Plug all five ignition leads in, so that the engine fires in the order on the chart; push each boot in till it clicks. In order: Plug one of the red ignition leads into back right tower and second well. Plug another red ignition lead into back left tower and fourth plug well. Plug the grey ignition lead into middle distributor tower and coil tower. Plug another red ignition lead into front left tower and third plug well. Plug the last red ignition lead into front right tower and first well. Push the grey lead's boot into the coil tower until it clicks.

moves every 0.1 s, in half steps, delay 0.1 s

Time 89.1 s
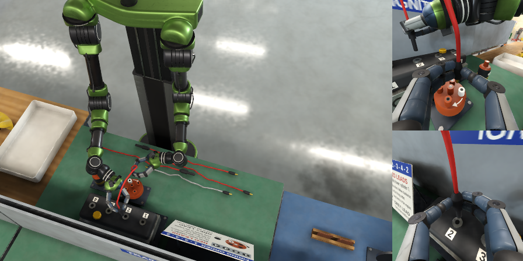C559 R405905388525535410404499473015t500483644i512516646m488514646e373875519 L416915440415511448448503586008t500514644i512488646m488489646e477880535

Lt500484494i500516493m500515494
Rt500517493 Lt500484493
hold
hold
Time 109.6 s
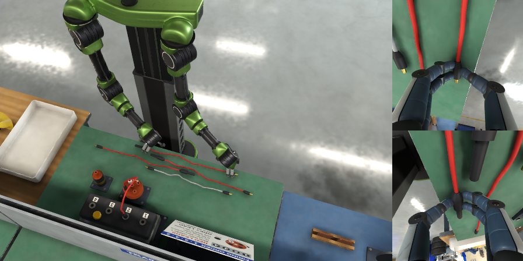C559 R422962500462592498469485406014t500484644i512516647m488515646e382880544 L545962459508598482531515594008t500512643i512487646m488487646e480881515

R506460506471500508500t500520491i500480492m500483493 L494460508472500510500t500481491i500518492m500518492
R509446507462500511500t500517493i500483493m500486494 L491446511460500514500t500484493i500515493m500516493
R510440509456502513500 L492440513455498516500
R509448507460502512500 L491448511460498514500
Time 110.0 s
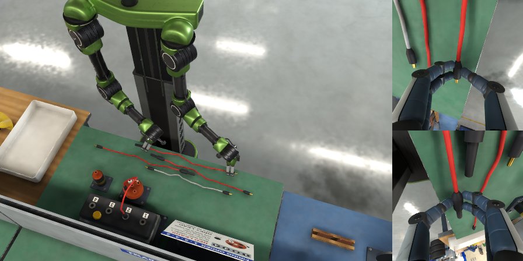C559 R423956500458589484470470410015t500484644i512516647m488515646e378881549 L544956459502595467530530591009t500513644i512487646m488487646e475881521

L494466506
R503484503
hold
R500498500
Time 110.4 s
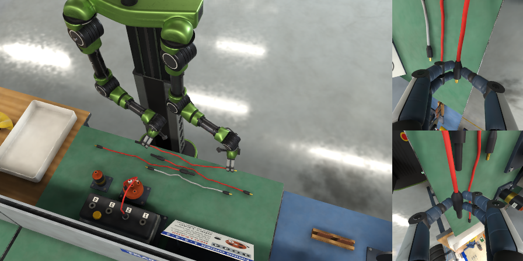C559 R424950500454584472471456415015t500484644i512516647m488515646e376881551 L543950460499589455527544586009t500513644i512487646m488487646e472881523

hold
hold
hold
R497500503
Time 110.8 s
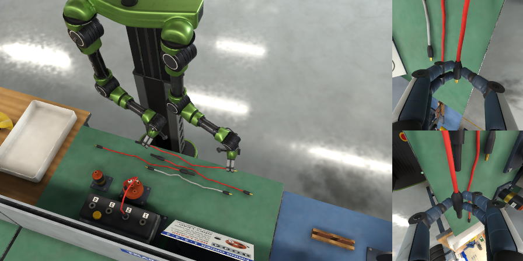C559 R424950500454584472471456415015t500484644i512516647m488515646e376881551 L543950460499589454527544585009t500513644i512487646m488487646e472881523

R497502503
hold
hold
hold
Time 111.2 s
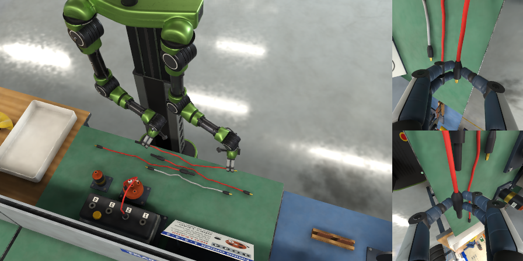C559 R424950500454584472471456415015t500484644i512516647m488515646e376881551 L543950460499589454527544585009t500513644i512487646m488487646e472881523

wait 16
Rt500517493i500482492
hold
hold
hold
hold
hold
Lt500484494i500516493
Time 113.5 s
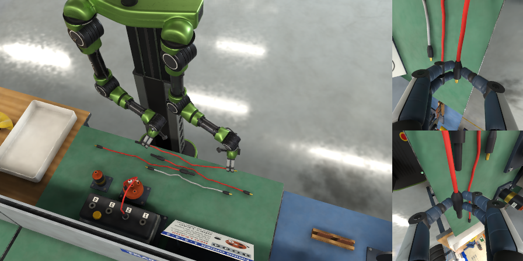C559 R424951500454584472471456415015t500483644i512516647m488515646e376881551 L543950460499589454527544586009t500513644i512487646m488487646e472881523

hold
hold
hold
hold
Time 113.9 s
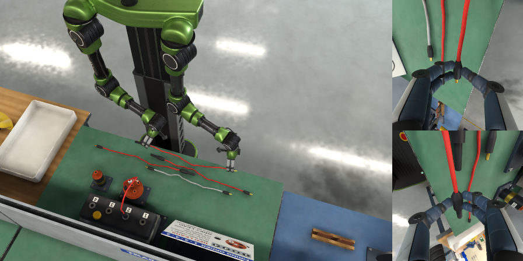C559 R424951500454584472471456415015t500483644i512516647m488515646e376881551 L543950460499589454527544586009t500513645i512487646m488487646e472881523

hold
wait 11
R496480499496502495500 L496480499496500506500
R489458493491504486500 L489464498492498513500
R473438478483508476500 L470450491489496523500
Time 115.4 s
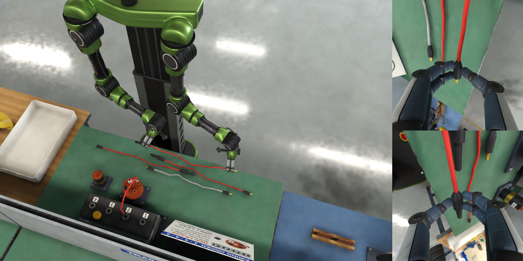C559 R424949500455584471470455416015t500483644i512516647m488515646e375881552 L543949459498589454527545585009t500514645i512487646m488487646e472881523

R459428461478510467500 L447450487488494532500
R445426445475514464500 L423458478488494538500
R439426432472514463500t500519492i500479491m500483493 L405466471491494541500
R433430422472514463500t500522490i500477489m500481492 L389476466492494543500t500480491i500518492m500518492
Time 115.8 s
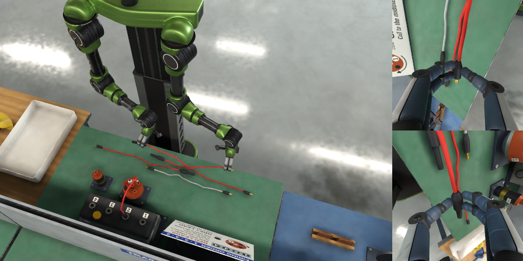C559 R419940495466587465460453421015t500483644i512516647m488515646e368881558 L536943457487585449517553583009t500514645i512487646m488487646e471881523

R432434413471514464500t500525488i500475488m500479490 L378482464494494544500t500478489i500520490m500520491
R433438409471512466500 L369488465496492544500t500475487i500522489m500522489
R436444406471512466500 L367490465495494542500
R436448406474512469500 L366490466497494539500
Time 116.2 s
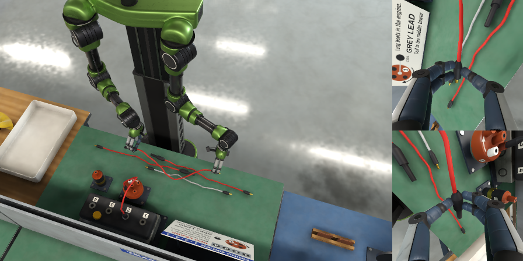C559 R409929481481587455444453432014t500484644i512515646m488514646e364880567 L517939451470578445501558581008t500513645i512487646m488488646e469881525

R438450405475512471500 L364490467499494539500
R440452404476512472500 L364488467500494538500
R439454403476512472500 L364484467500496538500
R438456401478512474500 L364480467500496538500
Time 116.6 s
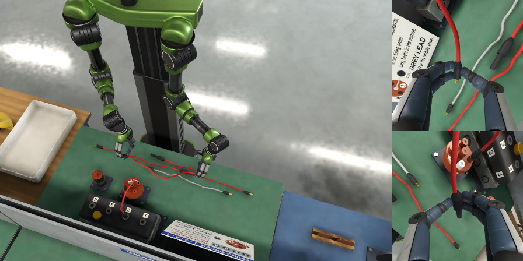C559 R399920463494582443430456444014t500484644i512515646m488514645e369881567 L493937444456569443484557581008t500513644i512487646m488488646e468880531

R438454399478512474500 L364474467502496537500
R438456399478512474500 L366470468502496537500
R438456399478512474500 L366468468505498539500
R438458399478512472500 L367466470505498540500
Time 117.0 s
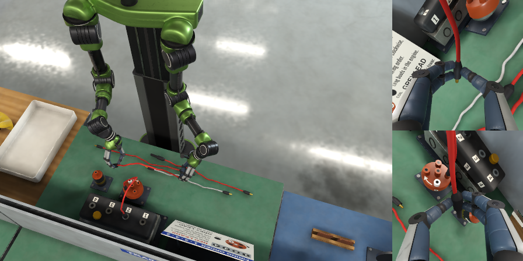C559 R390914449502576435421461452014t500484644i512515646m488514645e372881561 L473934439446561442473552581008t500513644i512487646m488488646e469880533

R438458399477512470500 L366464468506498542500
R438462399474512469500 L368464467507498544500
R438462399474514469500 L369464469507498546500
R438466401474514467500 L373466470508500548500
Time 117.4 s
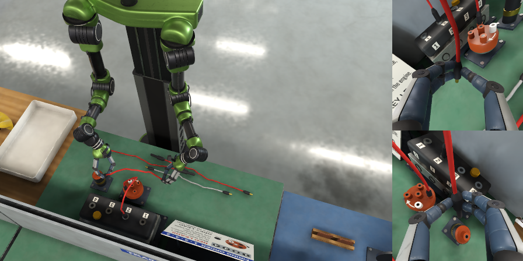C559 R380907430510566425412471463014t500484644i512515646m488514645e371881547 L449928433433548444460540582008t500513644i512487646m488488646e473880532

R441468404474514467500 L378470472509500550500
R446474411474514467500t500522490i500477489m500481492 L386474471509500552500
R451480420474514467500t500523489i500476488 L395482473509500552500
R457492430474514467500t500524489i500475488m500480491 L411494476509502550500
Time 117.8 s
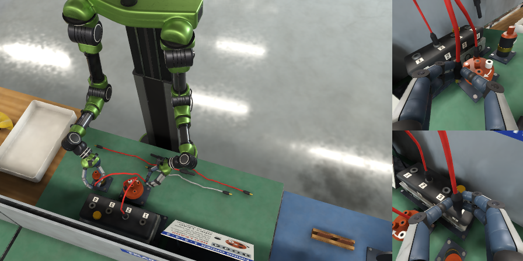C559 R371902413515552416405484473014t500484644i512515646m488514646e367880537 L429923428422531446451524584008t500513644i512487646m488488646e476881527

R465506442476514468500t500522490i500477489m500481492 L425506479510502547500
R474520462481512475500t500523489m500481491 L451520485509502539500
R484528478485508482500t500524489i500475488m500480491 L470528493506502530500
R493524492490506489500t500522490i500477489m500482492 L489524498t500481490i500518491m500517492
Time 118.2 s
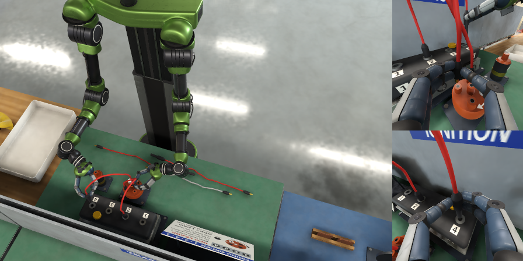C559 R366902404517540410402496480014t500483644i512515646m488514646e365879534 L418923425416515448448508585008t500513644i512487646m488488646e477881520

R497514499t500516494i500482492m500486494 Lt500483493i500516493m500515494
L499504503501500502500
hold
Rt500517493
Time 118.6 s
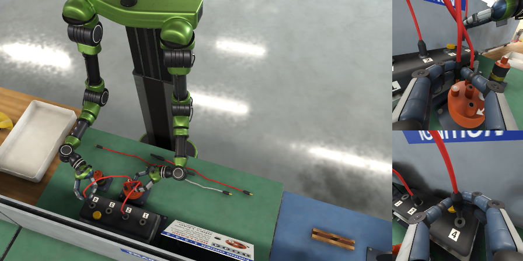C559 R365906403516535408401500483015t500483645i512515646m488514646e365879533 L417926425415510448448503585009t500514645i512488646m488488646e476881516

hold
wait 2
R503496503
hold
L501498502
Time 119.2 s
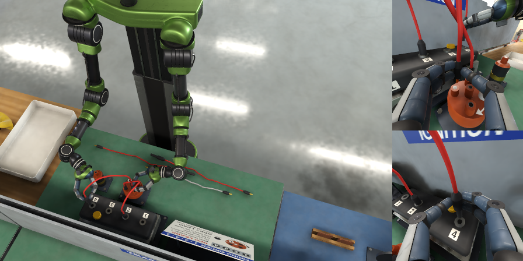C559 R365906403516535408401500483015t500483645i512515646m488514646e365879533 L417926425415510448448503585009t500514645i512488646m488488646e476881516

hold
hold
R501510502504500499500 L502506499502500499500
R500524500506500500500 L501514497503500497500
R500532500506500500500 L503518497505502496500
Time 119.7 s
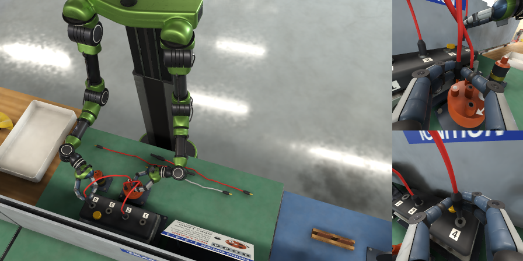C559 R365906403516536408401500483015t500483645i512515646m488514646e365879533 L417926425415510448448503585009t500514645i512488646m488488646e476881515

R501534502506500500500 L501518497
R501526502 L502514499
R501518504 L501512502
R501512502 L501510502
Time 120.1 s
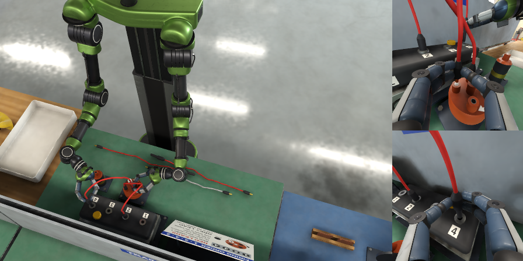C559 R365911403516539409401501483015t500483645i512515646m488514646e365879532 L417929424415512449449502586009t500514645i512488646m488488646e476881514

R501512502 L501510502
R501512502 L501510502
R499510503 L501510502
L501508502
